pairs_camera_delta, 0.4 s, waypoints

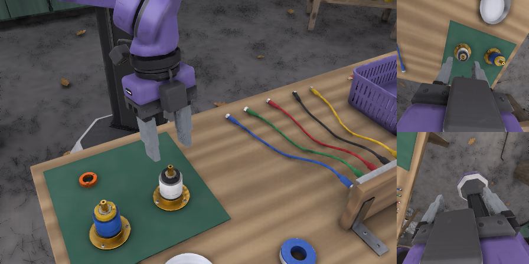R -327 -289 701, -3 76 65, -96 -20 19, 94. L -47 19 562, 8 85 52, -81 36 -46, 48. Camera 506, 3 -76 -65

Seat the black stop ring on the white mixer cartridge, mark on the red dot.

R: position x=+0 y=-1 z=+0 rotation rx=-0.1 ry=+0.0 rz=+0.0 | L: position x=-1 y=-58 z=-1 rotation rx=+0.2 ry=+0.1 rz=-0.1
